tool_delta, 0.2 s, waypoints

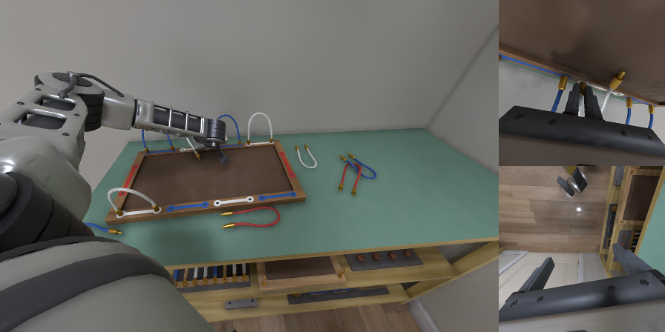R 387 245 -40, 0 100 0, -34 0 94, 110. L -164 411 595, -32 68 67, -90 0 -43, 11. Base. Head 35 41. Camera 1299, 0 66 75, 100 0 0

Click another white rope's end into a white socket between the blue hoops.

R499502500500500500500 L500500500500499500490 B500500500 E498500
